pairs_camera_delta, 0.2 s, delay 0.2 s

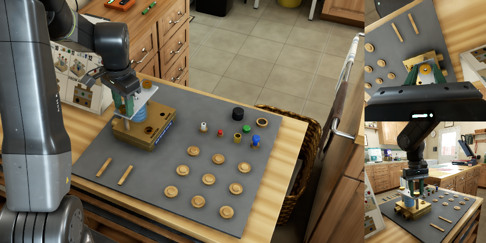R -164 -39 1038, 1 71 71, -74 -47 48, 38. Base. Camera 1677, -1 -71 -71

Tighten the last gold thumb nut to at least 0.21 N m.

position x=+0 y=+0 z=+0 rotation rx=-0.4 ry=-33.9 rz=-33.8
